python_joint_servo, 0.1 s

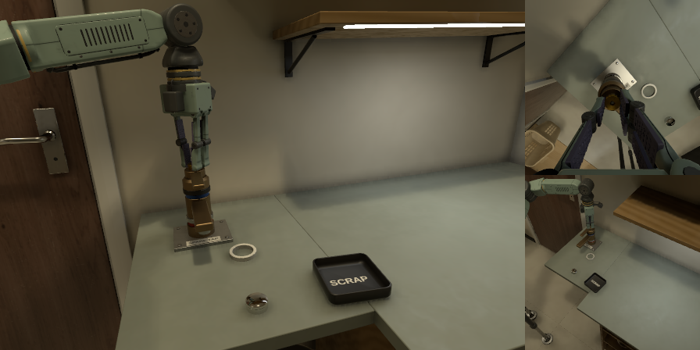R joints -38 114 80 91 65 99 -29, 721 -103 174, 0 0 -100, -47 -88 0, 24. Torso joints 580. Camera 86 -233 339, 95 -1 -31, -3 -100 -4
arm.servo_j([-0.672, 1.996, 1.398, 1.597, 1.134, 1.721, -0.502])
arm.gripper.move(0.024)
torso.move(0.580)

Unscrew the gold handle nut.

arm.servo_j([-0.666, 2.000, 1.407, 1.594, 1.138, 1.715, -1.059])
arm.gripper.move(0.000)
